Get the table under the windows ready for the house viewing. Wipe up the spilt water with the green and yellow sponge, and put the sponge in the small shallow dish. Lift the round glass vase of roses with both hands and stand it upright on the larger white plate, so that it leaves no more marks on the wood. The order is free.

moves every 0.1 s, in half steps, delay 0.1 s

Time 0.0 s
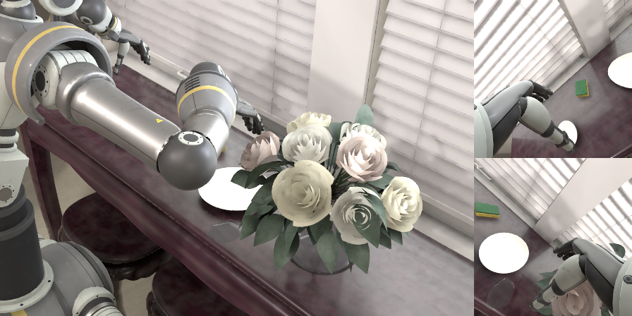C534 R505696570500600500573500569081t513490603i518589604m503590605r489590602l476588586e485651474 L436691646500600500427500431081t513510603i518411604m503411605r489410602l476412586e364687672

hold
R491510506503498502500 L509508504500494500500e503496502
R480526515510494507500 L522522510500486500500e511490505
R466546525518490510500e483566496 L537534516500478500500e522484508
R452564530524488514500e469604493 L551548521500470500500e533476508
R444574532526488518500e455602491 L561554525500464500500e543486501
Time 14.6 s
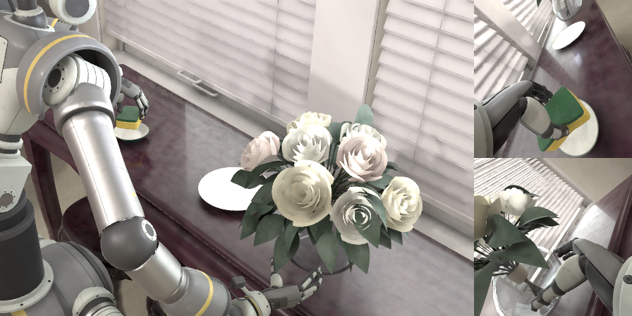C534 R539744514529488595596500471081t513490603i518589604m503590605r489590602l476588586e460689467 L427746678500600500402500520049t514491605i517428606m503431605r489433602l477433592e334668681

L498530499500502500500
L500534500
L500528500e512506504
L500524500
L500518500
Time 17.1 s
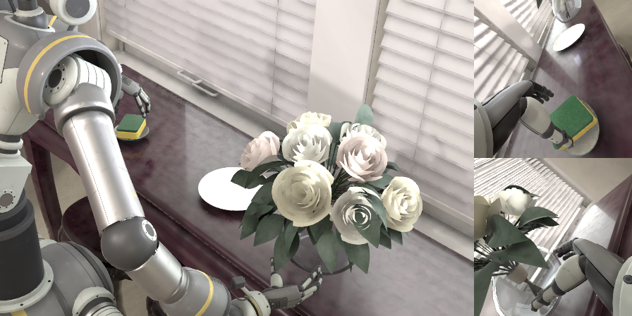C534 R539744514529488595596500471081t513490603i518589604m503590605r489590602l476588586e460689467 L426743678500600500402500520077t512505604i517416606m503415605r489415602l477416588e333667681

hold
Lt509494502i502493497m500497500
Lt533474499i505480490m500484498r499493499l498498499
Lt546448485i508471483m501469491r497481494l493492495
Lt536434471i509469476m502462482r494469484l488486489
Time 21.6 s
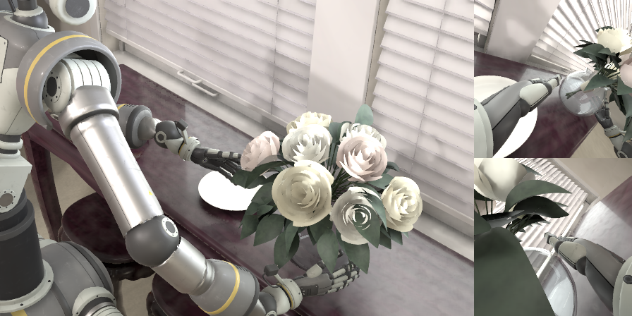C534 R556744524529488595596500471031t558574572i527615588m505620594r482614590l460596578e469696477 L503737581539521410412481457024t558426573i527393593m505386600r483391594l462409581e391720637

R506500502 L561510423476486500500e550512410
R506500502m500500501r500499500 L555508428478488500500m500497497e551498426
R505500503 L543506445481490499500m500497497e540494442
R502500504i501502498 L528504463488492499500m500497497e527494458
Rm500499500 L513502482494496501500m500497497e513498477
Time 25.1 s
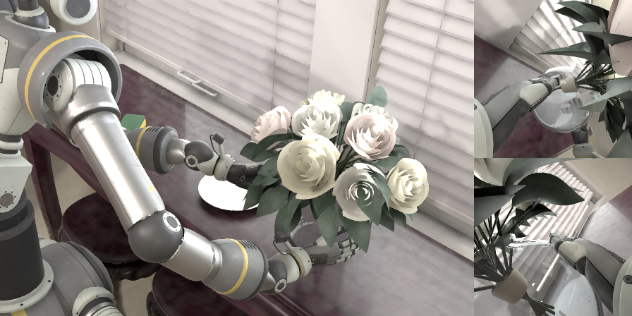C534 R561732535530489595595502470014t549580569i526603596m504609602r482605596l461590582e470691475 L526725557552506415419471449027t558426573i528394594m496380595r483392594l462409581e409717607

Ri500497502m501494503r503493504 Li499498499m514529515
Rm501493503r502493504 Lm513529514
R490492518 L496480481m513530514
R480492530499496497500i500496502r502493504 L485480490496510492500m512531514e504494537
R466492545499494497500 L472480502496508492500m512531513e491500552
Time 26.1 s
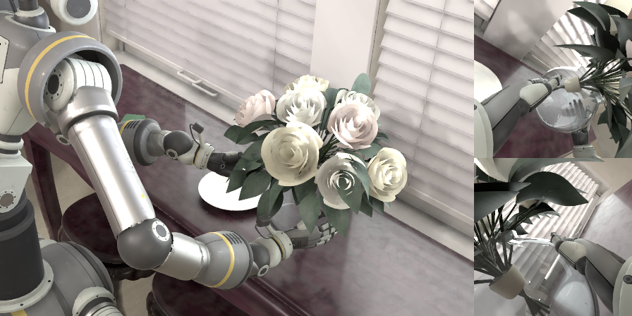C534 R547731552525489596597502475012t549581567i526603596m503609602r481603597l462588584e464696474 L511724573558506419423471443026t558426573i527392593m509384597r483392594l462409581e394724622

R435492584498492496500 L442484535498508492500e454498566
R433494583499492497500m501495503r502495502e462546520 L442486535497508491500m504531513e453496565
R433494583501490496500l502498501e463548525 L443486536496508492500e451492561
R433496583499490494500i500498501r502496502e465548529 L443490536497508493500m503531513e450492555
R435498584498492496500l502498501e466546535 L445492537498508492500
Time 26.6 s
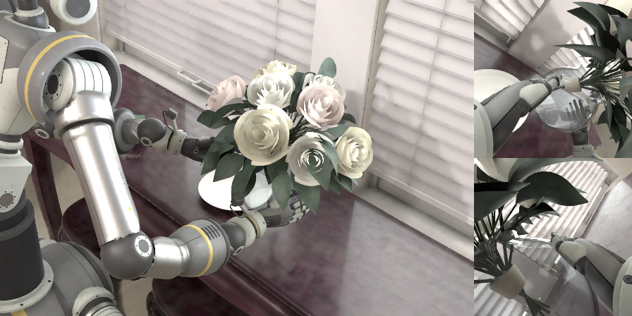C534 R532731571519488597598502481012t548581567i526603596m503609602r481603596l462588583e454707479 L494724589562506422426471439026t558426573i527392593m509384597r483392594l462409581e376726634

R433504583499492497500e464548538 L444494539497508491500m502531513
R433502583501492496500m502495502e463548543 L444494539496508492500m502531513
R433506583498492496500e462546544 L445498540497508493500
R435504579498492496500e465542547 L449498538m502530513
R440508573e469536544 L454500531498510492500
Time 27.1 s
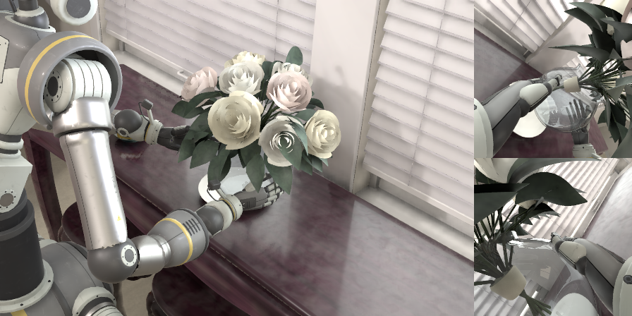C534 R517734589514489598599502486012t548581567i526603595m503609601r481604596l461589582e445718489 L479727606566506425429471436026t558426573i527392593m505384598r483392594l462409581e357723644

R449514560499494497500e478526538 L465506519
R464522541e496516527 L482514502496510492500
R477528526l502497502 L497520491
R486524517m501495503 L504520483m507531512
R489514516 L506514480
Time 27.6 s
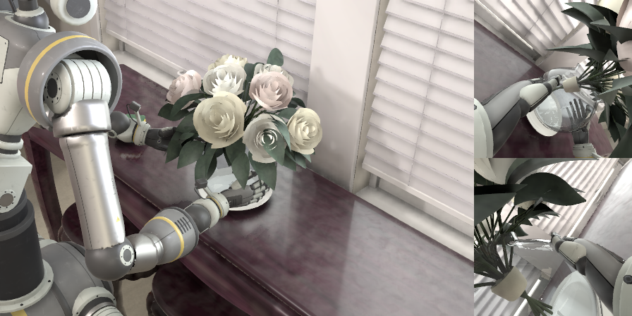C534 R512740596513489599599501487012t548581568i526603596m503609601r481604596l461590582e445721494 L472734612567506426430470435025t558426573i527392593m503385598r483392594l462409581e350721645

R488512514 L508514478
R488512514l502496503 L509512477m506529511
Rm501494503 L509504477
Lm499527511
L510494478m497526511
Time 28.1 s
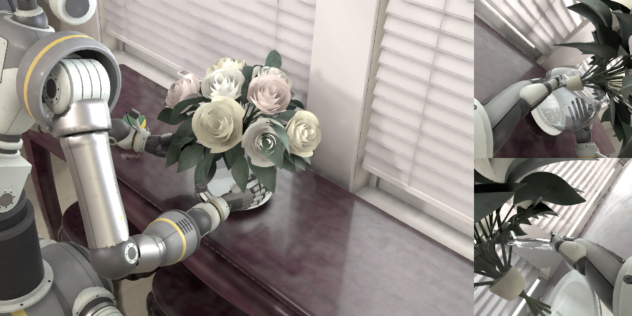C534 R512742596513488598599500487012t549581567i527603596m505609602r483604596l462589583e446721495 L472738612567505426430472434024t558426573i527392593m512387599r483392594l462409581e350722644

Lm496525511
Rt501498503i499499501m500496502r501496502l501498501 Lm495524511
Rt503496504i500505497m500505497r500504498l499503498 L509492480
R488504514t504496504i501512492m500514490r499513491l498509493 L509492484m494523511
R489504512t507494505i501512490m500515489r499515488l497510491 L508494488m494523510
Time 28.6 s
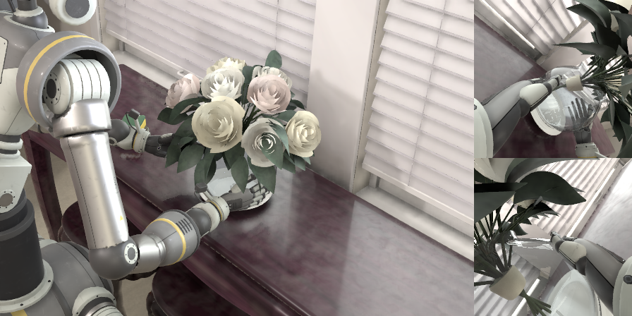C534 R511742596512488599599500488018t550582566i527609592m505615598r482609593l461593580e446721495 L472737612567505426430472435024t558426573i527392593m511387600r483392594l462409581e350722644

R492504509t508493505i501511490m500514488r499512489l498508492 L507496493m494522510
R494504505t507493505 L506496495m494520509
R496504502t504493506 L504496498m494518508
R498502499t505492506 L498496499m495515506
R501502491t504492506 L493496503m495511505
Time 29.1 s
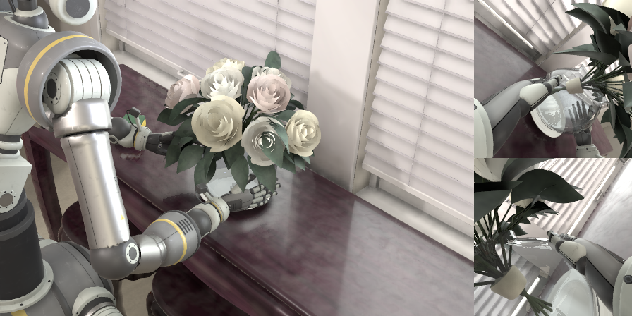C534 R511742596511488599599501489035t557577570i528620582m505628587r481621583l459601572e447720494 L472737615565504424428472436019t558426573i527392593m505397605r483392594l462409581e350720648

R505500482t504491507 L488496511m497506502
R509500470i501503496m500503495r499503496l499503496 L478494521i500499499m499499499r500499499l500499499
R510500454t499500500 L465486527i500496497m501482491r499495497l499496497
R505500440t498504497 L451480522i499500500m502483491r500499500l500499500
R497498430l500501499 L434476518i500498498m502483490r500498498l499498499
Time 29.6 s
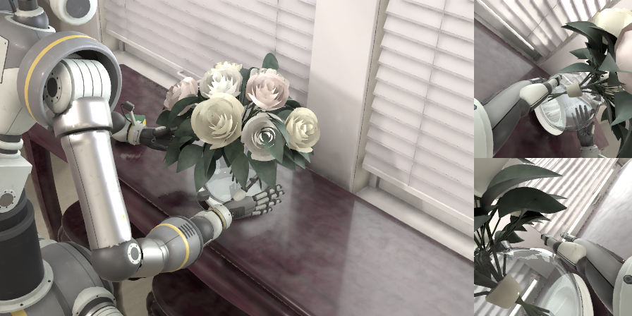C534 R513742586512489599599500488043t559571575i529622579m505629585r480624579l459604569e449715486 L464734620563503422426472439024t558426573i527390591m503389601r482388592l461406579e344714655

R487500428t499503498 L424474511i500499500
R474500429 L422474504i501495496m501492494r499496496l499497497
R467500436 L426478498i501494495m500492493r499493494l499495495
R470500452 L440484492i501492492m500491491r499491492l498494493
R476498471 L459492493i501492491m500491490r499491491l498493492
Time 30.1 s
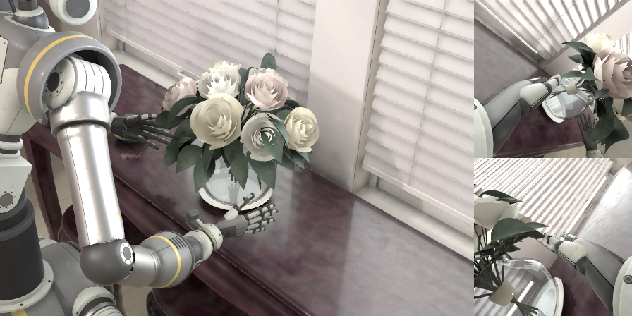C534 R506742568512489599599500488040t558574573i529622579m505629585r480624579l459604568e447705474 L445728620563503422426472439035t558426573i528383585m505375590r481382586l460401575e325705655

L481496496i501494493m500493492r499494493
R497500498
hold
hold
hold
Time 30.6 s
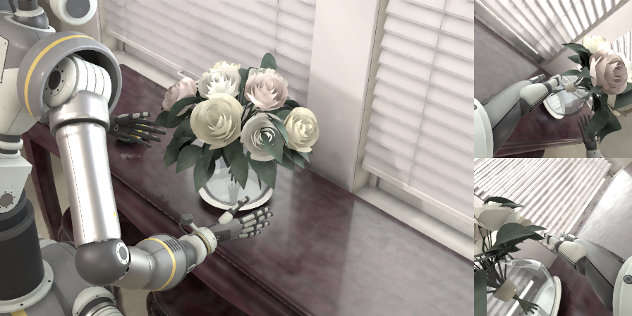C534 R505742567512489599599500488040t558574573i529622579m505629585r480624579l459604568e446704473 L442728620563503422426472439041t558426573i529377578m505368582r481376579l459396569e323704655

hold
hold
hold
hold
hold
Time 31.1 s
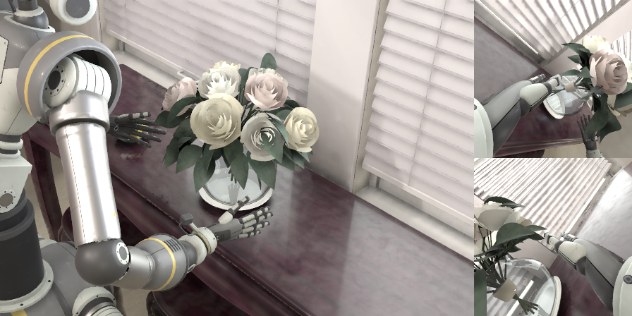C534 R505742567512489599599500488040t558574573i529622579m505629585r480624579l459604568e446704473 L442728620563503422426472439041t558426573i529377578m505368582r481376579l459396569e323704655

hold
hold
hold
hold
hold
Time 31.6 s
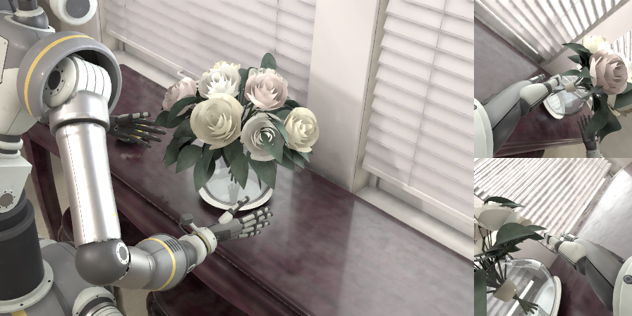C534 R505742567512489599599500488040t558574573i529622579m505629585r480624579l459604568e446704473 L442728620563503422426472439041t558426573i529377578m505368582r481376579l459396569e323704655

hold
hold
hold
hold
hold
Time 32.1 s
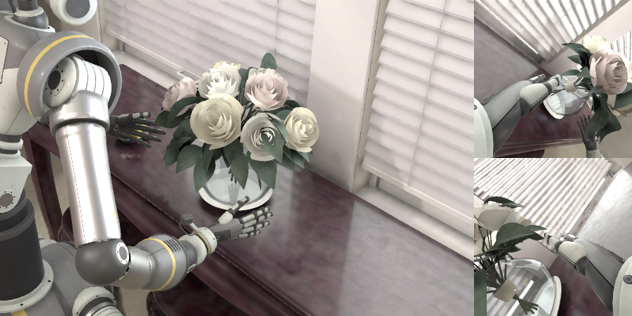C534 R505742567512489599599500488040t558574573i529622579m505629585r480624579l459604568e446704473 L442728620563503422426472439041t558426573i529377578m505368582r481376579l459396569e323704655

done
